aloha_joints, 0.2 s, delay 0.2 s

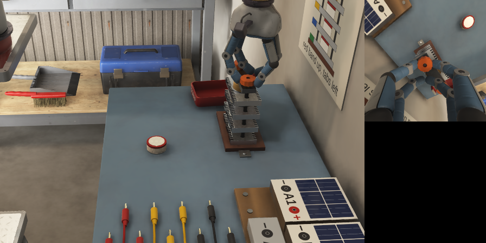R joints 20 44 85 0 51 -169, 838 -214 1003, 1 0 -100, -86 51 -1, 24, tips 19 -20 147, 18 20 147, -18 7 142, -18 -8 142. Torso joints 500. Camera 630 -1082 1455, 7 84 -54, 100 -7 1
[0.340, 0.760, 1.490, 0.002, 0.882, -2.946, 0.19, 0.019, -0.020, 0.147, 0.018, 0.020, 0.147, -0.018, 0.007, 0.142, -0.018, -0.008, 0.142, 0.500]

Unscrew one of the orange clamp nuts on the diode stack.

[0.344, 0.770, 1.474, -0.002, 0.888, -2.672, 0.22, 0.019, -0.022, 0.147, 0.018, 0.022, 0.147, -0.018, 0.008, 0.142, -0.018, -0.010, 0.142, 0.500]
